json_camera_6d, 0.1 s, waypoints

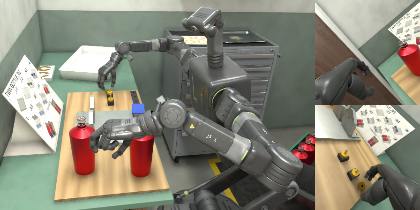R -268 -100 1701, -4 89 46, -78 26 -57, 40, tips 14 19 124, 24 75 125, 6 74 125, -10 40 66, -21 39 59. L -142 127 875, -46 79 40, 89 40 23, 40, tips 15 -19 124, 24 -75 126, 7 -74 125, -10 -40 66, -21 -39 59. Base. Camera 762, 5 -89 -46
{"right": {"position": [-0.268, -0.100, 1.701], "rotation": [0.623, 0.387, -0.680, -0.781, 0.258, -0.568], "gripper": 0.040, "thumb": [0.014, 0.019, 0.124], "index": [0.024, 0.075, 0.125], "middle": [0.006, 0.074, 0.125], "ring": [-0.010, 0.040, 0.066], "little": [-0.021, 0.039, 0.059]}, "left": {"position": [-0.142, 0.127, 0.875], "rotation": [-0.023, -0.467, 0.884, 0.885, 0.402, 0.235], "gripper": 0.040, "thumb": [0.015, -0.019, 0.124], "index": [0.024, -0.075, 0.126], "middle": [0.007, -0.074, 0.125], "ring": [-0.010, -0.040, 0.066], "little": [-0.021, -0.039, 0.059]}, "base": [0.000, 0.000, 0.000]}

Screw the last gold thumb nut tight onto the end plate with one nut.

{"right": {"position": [-0.268, -0.100, 1.699], "rotation": [0.623, 0.387, -0.680, -0.781, 0.258, -0.568], "gripper": 0.041, "thumb": [0.014, 0.019, 0.124], "index": [0.024, 0.075, 0.125], "middle": [0.006, 0.074, 0.125], "ring": [-0.010, 0.040, 0.065], "little": [-0.021, 0.039, 0.059]}, "left": {"position": [-0.142, 0.126, 0.876], "rotation": [-0.022, -0.466, 0.885, 0.884, 0.405, 0.235], "gripper": 0.040, "thumb": [0.015, -0.019, 0.124], "index": [0.024, -0.075, 0.125], "middle": [0.007, -0.074, 0.125], "ring": [-0.010, -0.040, 0.065], "little": [-0.021, -0.039, 0.060]}, "base": [0.000, 0.000, 0.001]}
